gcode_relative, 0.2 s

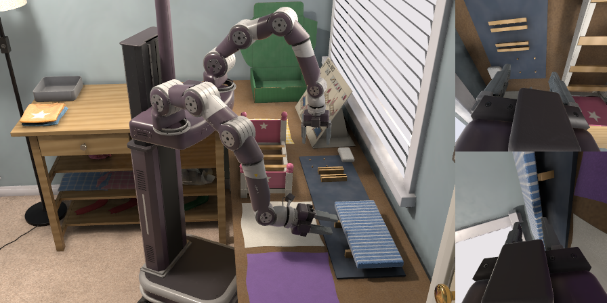R 647 -203 838, 86 45 -25, -23 -11 -97, 43. L 467 211 901, 5 1 -100, -98 -21 -5, 82. Base. Camera 927 -1517 1876, -38 78 -50, 90 43 -2

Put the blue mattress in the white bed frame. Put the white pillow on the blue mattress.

T1 G91 G1 X3.0 Y1.4 Z-2.4
T2 G91 G1 X21.1 Y29.4 Z-11.7 A0.2 B-0.9 C3.3 S82.4
